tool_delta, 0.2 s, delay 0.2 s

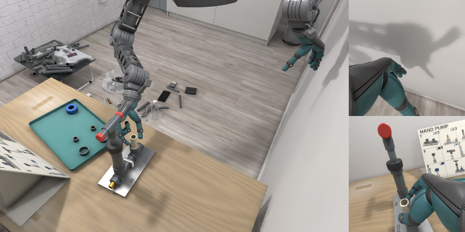R -112 658 530, 40 72 -56, -81 -1 -59, 21, tips 15 22 124, 15 72 125, 7 45 69, -10 40 62. L 449 450 695, -6 100 1, -97 -6 -23, 96, tips 15 12 123, 21 -106 124, 4 -106 125, -13 -107 122. Base. Camera 766, 3 71 70, 100 -5 0

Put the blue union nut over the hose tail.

R500500469500500500501t500500500i500500500m499500504r500500504 B500500500
